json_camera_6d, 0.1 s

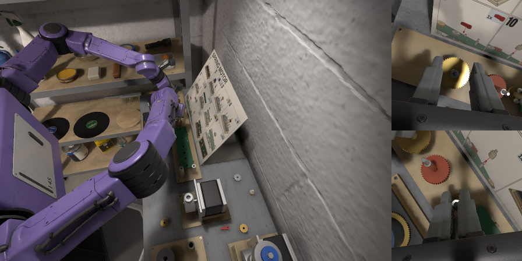R -80 -71 863, 13 16 98, 97 18 -16, 10. L -102 -181 922, 47 39 79, 36 73 -57, 37. Base. Camera 721, -2 -61 -79
{"right": {"position": [-0.080, -0.071, 0.863], "rotation": [0.200, -0.971, 0.130, 0.971, 0.178, -0.159], "gripper": 0.010}, "left": {"position": [-0.102, -0.181, 0.922], "rotation": [0.804, -0.559, -0.203, 0.365, 0.733, -0.573], "gripper": 0.037}, "base": [0.000, 0.000, 0.000]}

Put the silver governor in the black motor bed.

{"right": {"position": [-0.087, -0.089, 0.831], "rotation": [0.177, -0.975, 0.134, 0.977, 0.158, -0.143], "gripper": 0.008}, "left": {"position": [-0.103, -0.181, 0.921], "rotation": [0.804, -0.559, -0.204, 0.365, 0.734, -0.573], "gripper": 0.037}, "base": [0.000, 0.000, 0.000]}
